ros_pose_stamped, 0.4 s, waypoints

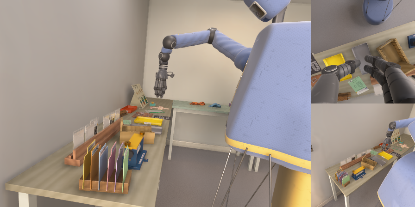R 658 -224 280, 0 0 -100, 0 100 0, 9, tips 0 -19 176, 15 13 178, -15 13 178. Camera 106 889 428, 46 -87 -17, -87 -48 9
pose: {position: {x: 0.6577, y: -0.2239, z: 0.2795}, orientation: {x: 0.000, y: -1.000, z: -0.001, w: 0.001}}
gripper: {position: 0.0089}
thumb: {thumb_x: 0.0000, thumb_y: -0.0187, thumb_z: 0.1760}
index: {index_x: 0.0152, index_y: 0.0127, index_z: 0.1775}
middle: {middle_x: -0.0152, middle_y: 0.0127, middle_z: 0.1775}

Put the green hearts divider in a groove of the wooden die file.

pose: {position: {x: 0.6577, y: -0.2239, z: 0.2796}, orientation: {x: 0.000, y: -1.000, z: 0.000, w: 0.000}}
gripper: {position: 0.0030}
thumb: {thumb_x: 0.0000, thumb_y: -0.0130, thumb_z: 0.1744}
index: {index_x: 0.0152, index_y: 0.0096, index_z: 0.1767}
middle: {middle_x: -0.0152, middle_y: 0.0095, middle_z: 0.1767}
